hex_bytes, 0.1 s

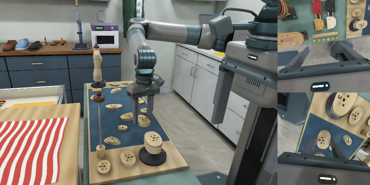R 28 426 693, 0 100 0, -86 0 -51, 56. L 198 212 290, 0 100 0, -27 0 96, 128. Base. Camera 509, 1 40 92, 100 -3 0

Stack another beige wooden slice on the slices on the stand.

93B84677B7EF7F88C39A2800800800800800800000800800800
